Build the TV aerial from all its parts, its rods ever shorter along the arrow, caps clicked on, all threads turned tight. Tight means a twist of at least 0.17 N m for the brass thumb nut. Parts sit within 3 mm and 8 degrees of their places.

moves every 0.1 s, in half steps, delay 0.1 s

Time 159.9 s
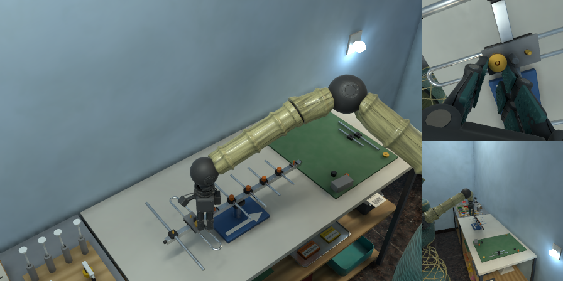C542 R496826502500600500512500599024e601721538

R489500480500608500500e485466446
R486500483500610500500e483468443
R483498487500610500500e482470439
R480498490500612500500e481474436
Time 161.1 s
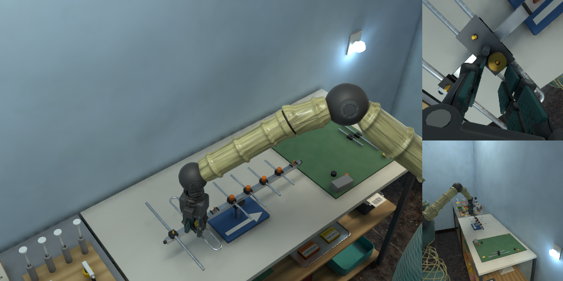C542 R489827497500600500598500479031e594711516

R522500504500384500500e520520566
R521502508500386500500e518526566
R517500513500388500500e517528563
R514500515501390498500e516532559
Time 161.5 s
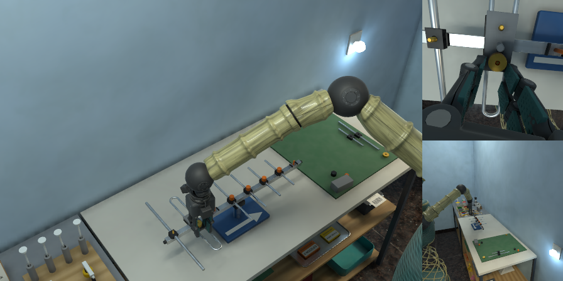C542 R494827498500600500578500563031e598716530

R510500517500394500500e513534554
R507502519500396500500e513536550
R505500520501394498500e510540545
R502500515501418498483e505534533
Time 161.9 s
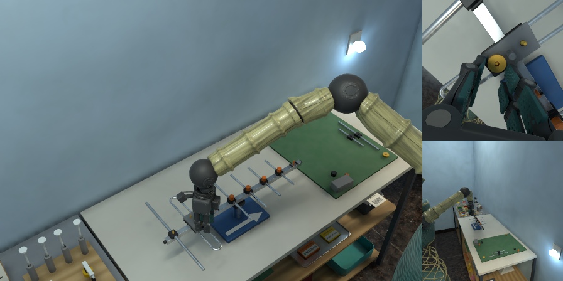C542 R496827502500600500507500600031e601724541

R498500506500462500500e502516515
R499500496500514500500
R500498487500566500500
R497498480500598500500e491462458
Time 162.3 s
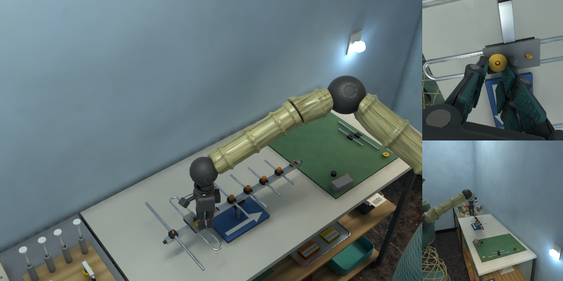C542 R496827503500600500493500600022e601723541

R494498479500606500500e489464453
R489498480499608502500e486464448
R486498483501608502500e485466444
R483498487502610501500e484470441
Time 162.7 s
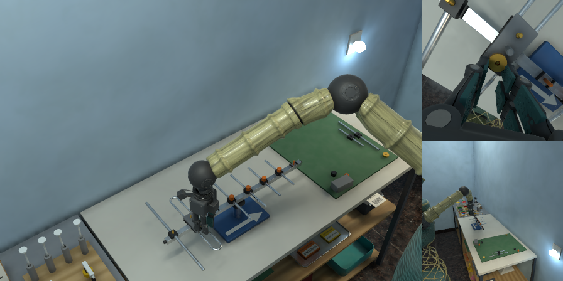C542 R494827499500600500568500574022e598716529

R480498490500614500500e483474437
R479498494502614501500e482476434
R478498498502616501500e482480432
R480498503502608501500e485482437
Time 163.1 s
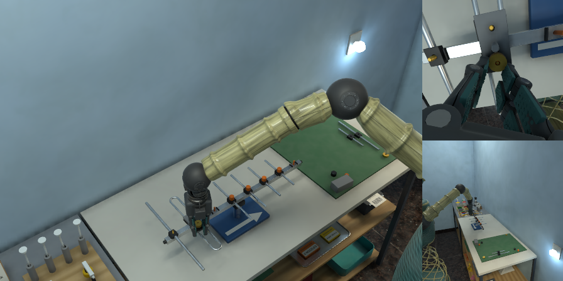C542 R490827497501600499600499496022e594712516

R489498503502566501500
R498498501502522501500
hold
hold
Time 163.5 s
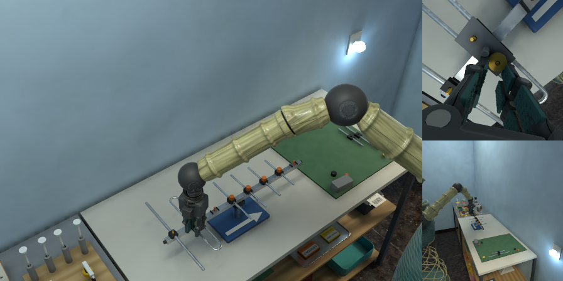C542 R488827498500600500590499456022e592711511

R501496498500502500510
R502496499500494500509
R510498501501456502500
R515502504500418500500e515510548
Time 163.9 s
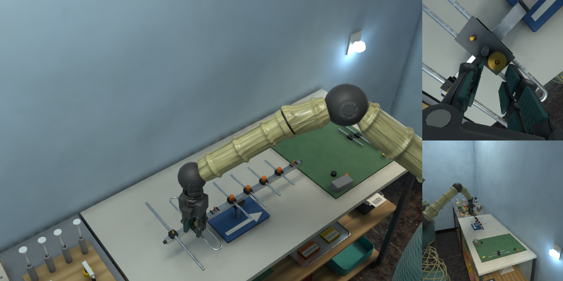C542 R488826497500600500592500462031e593710513

R519502506500402500500e516518561
R517500507500398500500e516520561
R515500504500398500500e515522556
R513500506500398500500e513526554
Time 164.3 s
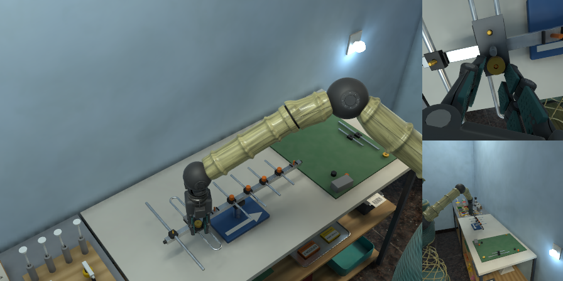C542 R492826499500600500594500535031e597714526

R512502510501398498500e513530554
R511500514501398498500e512532551
R508500515500396500500e513534550
R504500514500404500483e510534543
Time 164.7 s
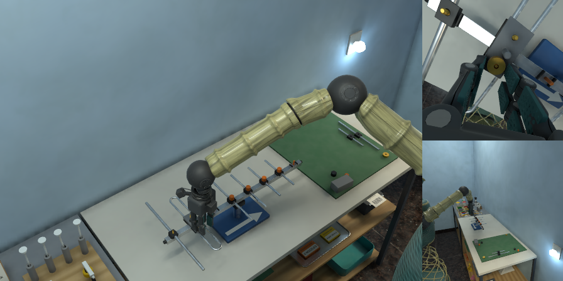C542 R494826501500600500541500591031e600721537

R502500509500442500500
R499500502500486500500
R498500493500542500500
R496500486500586500500e490470462
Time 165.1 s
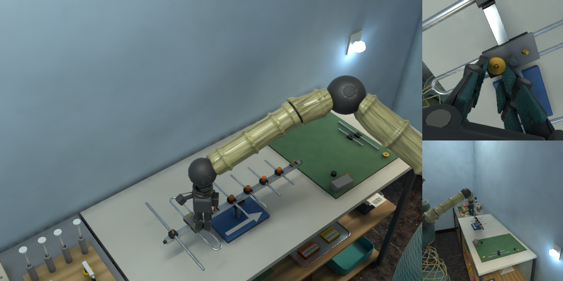C542 R494826502500600500512500599024e600722538

R494500484500606500500e487468452
R490500485500608500500e486468448
R487500488500610500500e485470444
R486500490500612500500e484472439
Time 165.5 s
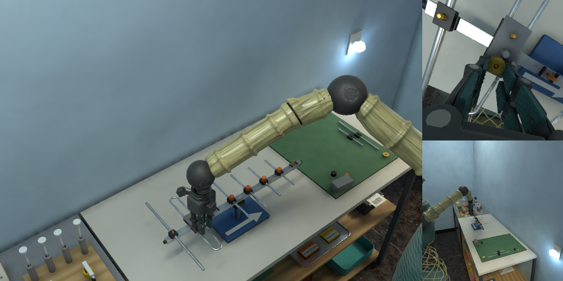C542 R493826499500600500579500561024e597715527

R485500494500612500500e484474439
R484500497500608500510e484478441
R490500499502572501507e489486459
R496500499502528501500
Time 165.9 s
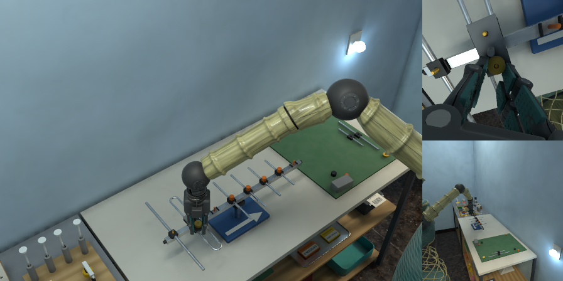C542 R489827498500600500599500485028e594711516

hold
R502498501500496500500
R506500500500462500500
R513500500500416500500e512514545
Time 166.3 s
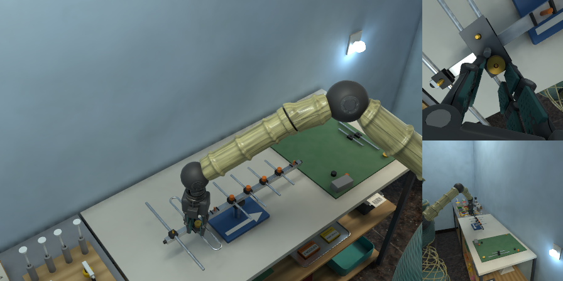C542 R489827498500600500599500484031e594711517

R516500503500394500500e516522559
R516500509500390500500e516526561
R514500510500388500500e516528559
R511500512501388498500e515532556
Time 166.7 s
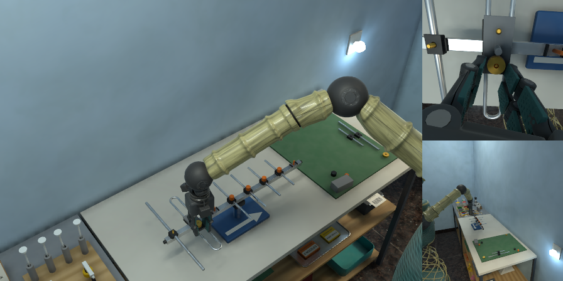C542 R493827499500600500581500559031e598717530

R511500514501390498500e512538553
R506500514500394500483e511536547
R503502511500426500500e508526531
R501500504500470500500
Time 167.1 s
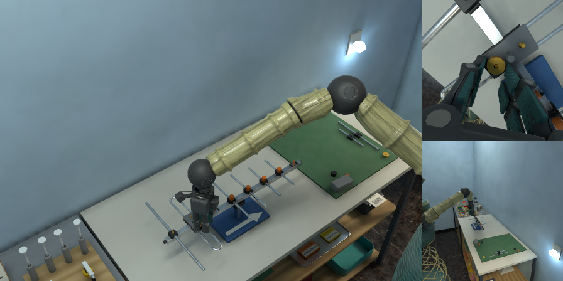C542 R494827502500600500513500599024e600724540

R499500496500518500500
R498500491500558500500
R495500488500578500500e491476466
R495500488500580500500e491478466
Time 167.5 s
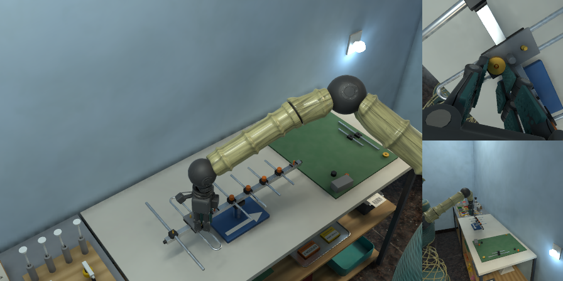C542 R494827501500600500534500594024e599720536

R496500493500556500500e493482473
R499500498500524500500
hold
R500500500
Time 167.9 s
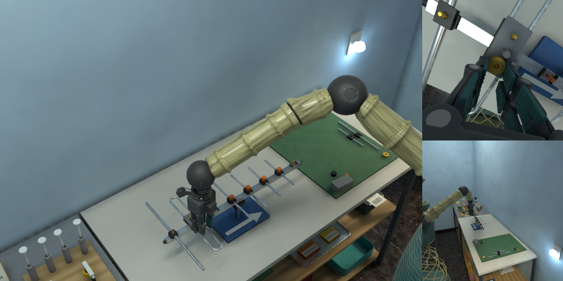C542 R493827500500600500564500577024e598718532

hold
R497500497500528500500
R492500491500566500500e492484469
R493500494500560500500
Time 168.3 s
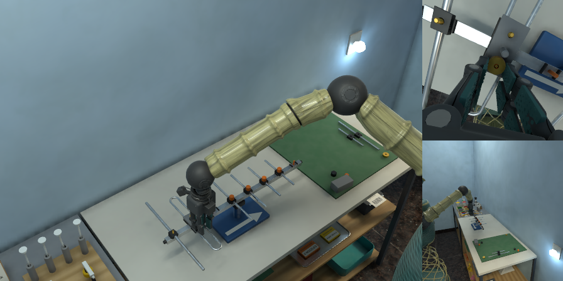C542 R493827499500600500580500560024e597716529

hold
R501500498500504500500
hold
R500500500500502500500
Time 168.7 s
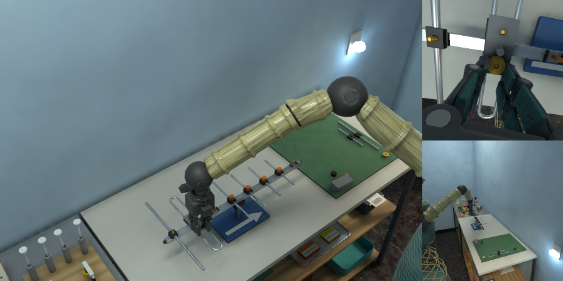C542 R492827499500600500586500550024e597715527

R497500497500528500500
R491498495500566500500
R491498495500560500500e492486471
R497498497502526501500
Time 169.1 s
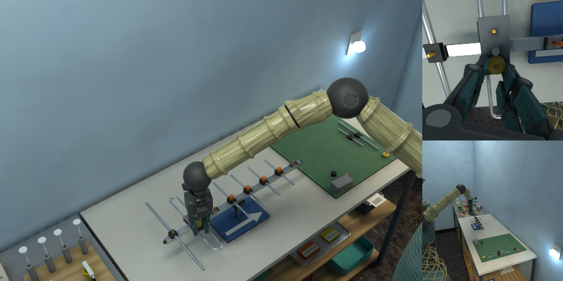C542 R491827498501600500598499519023e595713522

hold
hold
R494498500499540502500
R490498499499574502500e492488464
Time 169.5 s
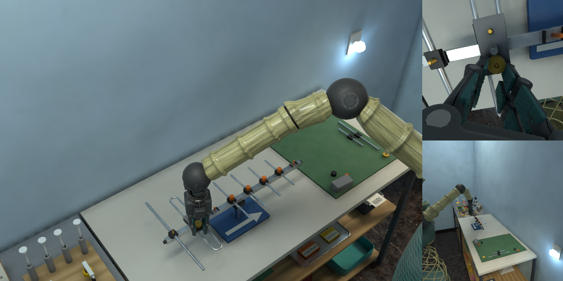C542 R490827498500600500600500504023e595712519

R492498498500552500500e493494475
R498498499500518500500
hold
hold
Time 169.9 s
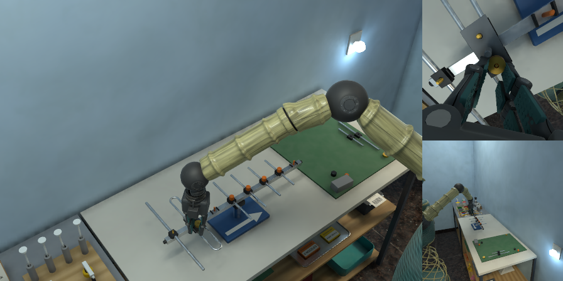C542 R489827498500600500598500482022e594711516

R500498500500502500510
R501498498500502500509
hold
hold
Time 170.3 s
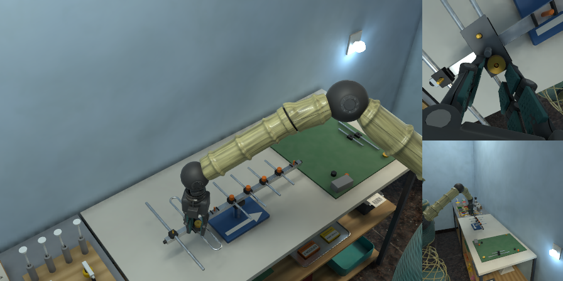C542 R489826498500600500598500481031e594711516

R504500501500476500500
R510500501500434500500
R516500503500404500500e514520552
R517500507500396500500e516526561
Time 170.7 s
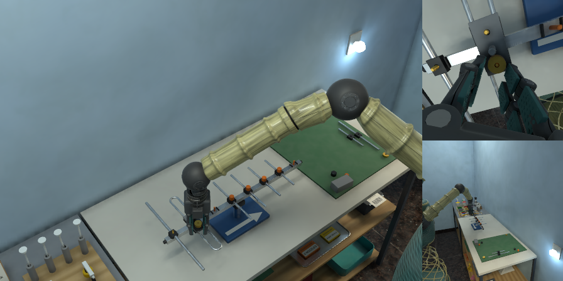C542 R491826498500600500597500524031e596713523

R514500508500394500500e514528558
R512500510500394500500e513528554
R509502511500396500500e512532551
R508502515501396498500e511538549
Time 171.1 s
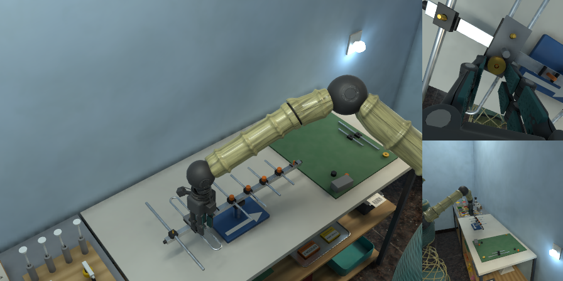C542 R494826500500600500549500587031e599720535

R505500512501418498483
R501500504500460500500
R501500498500506500500
R498500493500544500500
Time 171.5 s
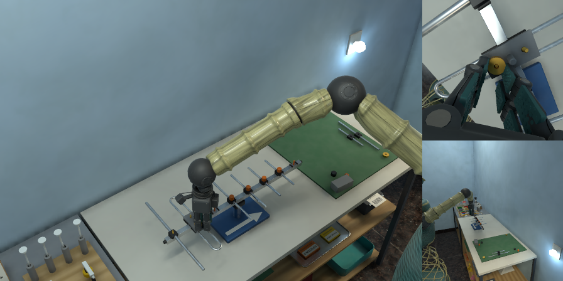C542 R494827502500600500518500598022e600723539

R497500489500566500500e493478473
R495500488500574500500e492480471
R496500493500558500500e493482473
R497498495500528500500
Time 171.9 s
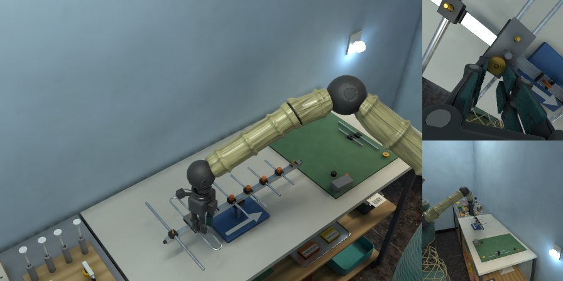C542 R494827500500600500560500580024e598719533

hold
R500498500
hold
R500498500500502500510
R500498500500502500507
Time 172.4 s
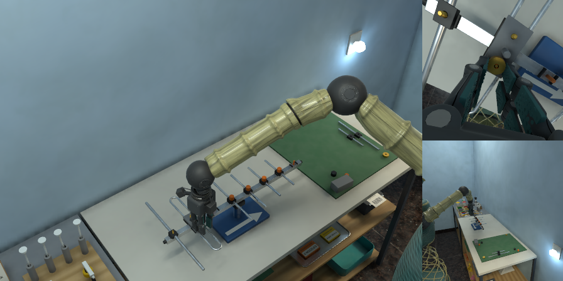C542 R494827500500600500562500578024e598718532

hold
hold
R501488498
R501468498
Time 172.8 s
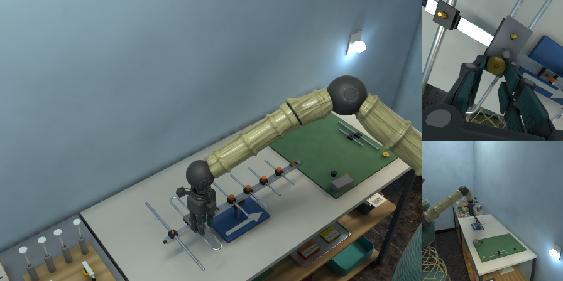C542 R494826500501600500563500578031e598718532

R506450514499498502507e522476511
R517444542500494500500e537478532
R529458571500490500500e545482546
R537482588500488500500e548492556
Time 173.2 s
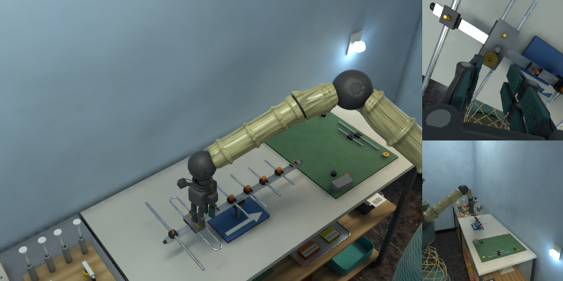C542 R496816506500600500560500580038e606713538

R539498595500488500500e549502562
R540504599500486500500e547506562
R540506599501486498500e548508558
R540510597501488498500e546512555
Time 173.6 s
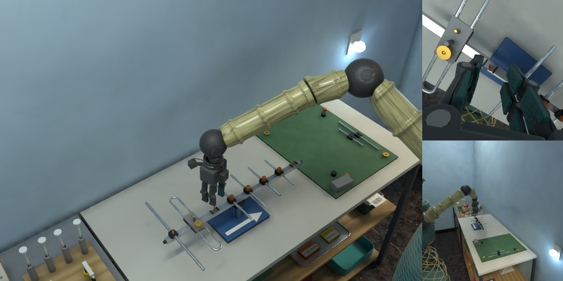C542 R504815527499600500552501585038e616714551

R540512597500488500500e547514553
R540512597500488500500e548516551
R540514597501488498500e544520548
R538516597501488498500e543522546
